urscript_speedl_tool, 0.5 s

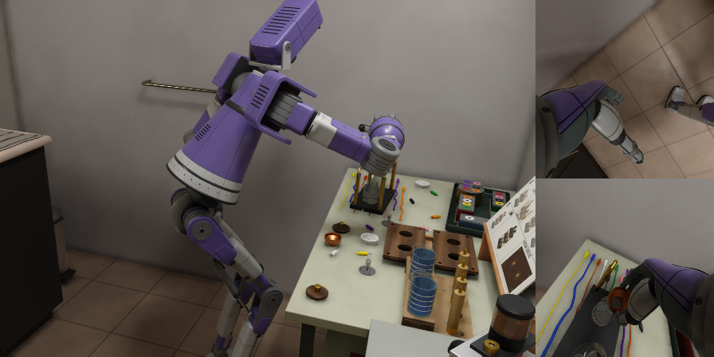R 464 621 1764, -2 100 2, 50 -1 87, 46, tips 16 14 125, 24 76 126, 6 74 125, -10 43 56. L -199 1027 1923, -25 59 -76, -7 -80 -60, 96, tips 15 12 123, 21 -106 124, 4 -106 125, -13 -107 122. Base. Camera 1512, 2 37 93, 100 -5 0

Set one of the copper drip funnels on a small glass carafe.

speedl(in_tool([0.000, 0.000, 0.028, 0.00, 0.00, 0.00]), a=5) # right
rq_move(171) # right
set_thumb([0.000, 0.000, 0.000]) # right
set_index([0.000, 0.000, 0.000]) # right
set_middle([0.000, 0.000, 0.000]) # right
set_ring([0.000, 0.000, 0.000]) # right
speedl(in_tool([0.000, 0.000, 0.000, 0.00, 0.00, 0.00]), a=5) # left
rq_move(0) # left
set_thumb([0.000, 0.000, 0.000]) # left
set_index([0.000, 0.000, 0.000]) # left
set_middle([0.000, 0.000, 0.000]) # left
set_ring([0.000, 0.000, 0.000]) # left
set_base([0.000, 0.000, 0.000])
